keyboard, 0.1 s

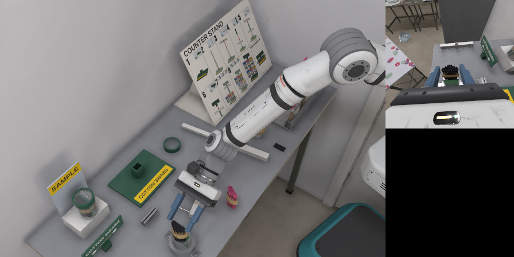R -41 935 509, -49 58 -66, -81 -1 59, 48. Camera 1827, -1 75 66, 100 1 0

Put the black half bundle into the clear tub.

> f9 x6
